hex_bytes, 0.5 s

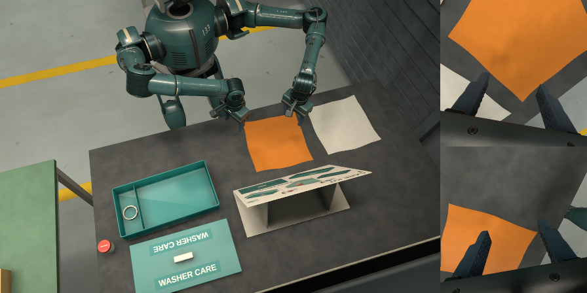R 20 1031 649, 0 100 1, -71 0 71, 64. L 255 1050 682, 0 100 0, -71 0 71, 65. Base. Camera 1201, -3 88 47, 100 3 0

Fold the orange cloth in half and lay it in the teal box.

66363DA437FB7F4C577CA6F97319C580D7FBC4B7DA800800800
